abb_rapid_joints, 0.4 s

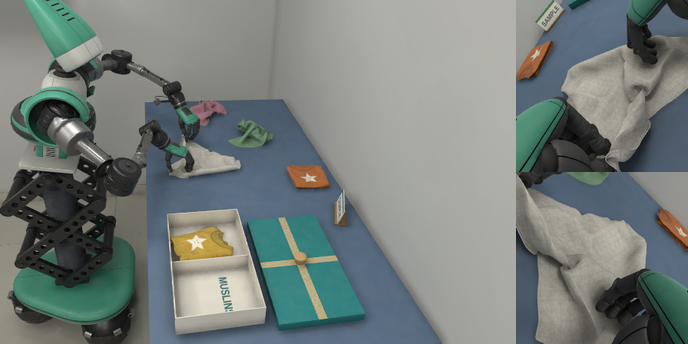R joints 69 44 -81 126 29 -81 73, 447 -50 19, 1 0 -100, 99 16 1, 48, tips 15 15 124, 21 78 125, 4 78 125, -13 78 121, -28 81 109. L joints 87 62 -87 115 78 -48 4, 493 131 57, 0 0 -100, -64 77 0, 0, tips 14 -41 124, 22 -50 126, 2 -49 124, -13 -47 122, -27 -49 109. Torso joints 207. Base. Camera 384 -1653 990, 20 83 -52, 98 -20 7
T_ROB_R: MoveAbsJ [69.3,43.6,-80.9,126.2,29.2,-80.6,72.9], vmax, fine, tool0;
T_ROB_R: g_MoveTo 47.7;
T_ROB_R: Set_thumb [14.8,15.3,124.4];
T_ROB_R: Set_index [20.8,77.8,125.4];
T_ROB_R: Set_middle [3.9,78.3,125.3];
T_ROB_R: Set_ring [-12.6,78.3,121.2];
T_ROB_R: Set_little [-27.9,80.5,109.2];
T_ROB_L: MoveAbsJ [86.6,61.8,-86.9,114.7,78.1,-48.1,4.4], vmax, fine, tool0;
T_ROB_L: g_MoveTo 0.0;
T_ROB_L: Set_thumb [13.6,-40.8,123.5];
T_ROB_L: Set_index [21.9,-50.3,125.7];
T_ROB_L: Set_middle [1.8,-49.3,124.5];
T_ROB_L: Set_ring [-12.7,-47.2,121.6];
T_ROB_L: Set_little [-27.2,-49.1,108.7];
Set_torso [207.4];
Set_base [0.0,0.0,0.0];

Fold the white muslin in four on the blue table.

T_ROB_R: MoveAbsJ [68.5,43.6,-81.4,125.6,28.2,-79.8,73.1], vmax, fine, tool0;
T_ROB_R: g_MoveTo 48.0;
T_ROB_R: Set_thumb [15.0,15.1,124.4];
T_ROB_R: Set_index [20.8,77.9,125.5];
T_ROB_R: Set_ring [-12.5,78.5,121.2];
T_ROB_R: Set_little [-27.9,80.7,109.2];
T_ROB_L: MoveAbsJ [86.5,61.7,-86.9,114.6,78.2,-48.1,4.3], vmax, fine, tool0;
T_ROB_L: Set_thumb [21.0,-78.6,100.6];
T_ROB_L: Set_index [18.0,-25.7,113.4];
T_ROB_L: Set_middle [4.8,-39.9,119.3];
T_ROB_L: Set_ring [-12.7,-47.6,121.8];
T_ROB_L: Set_little [-27.1,-49.1,108.7];
Set_base [0.0,0.1,0.0];
